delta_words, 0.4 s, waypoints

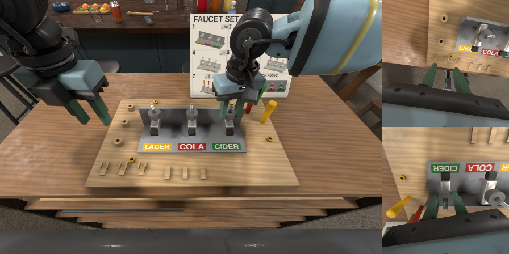R 113 320 310, 0 100 0, -98 0 -22, 32. L -208 244 222, 1 100 0, 100 -1 -7, 40. Base. Head 0 51. Camera 436, 0 78 63, 100 0 0

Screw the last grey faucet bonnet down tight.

R up 1 cw 16 close 10 L right 0 tipaway 0 B499500500
